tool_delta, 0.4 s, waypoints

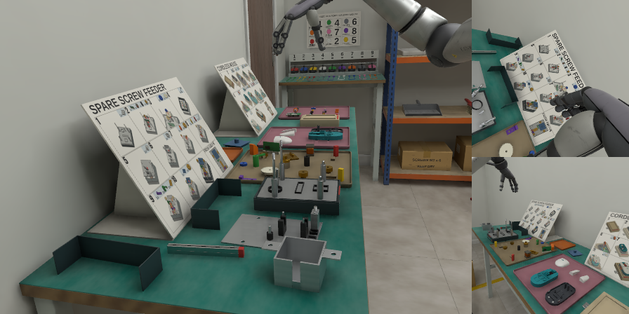R 142 39 900, 0 100 0, -99 0 -13, 81, tips 13 -10 103, 18 89 104, 3 89 105, -11 90 102. Base. Camera 369, -2 30 95, 100 6 0

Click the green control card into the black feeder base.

R500500512
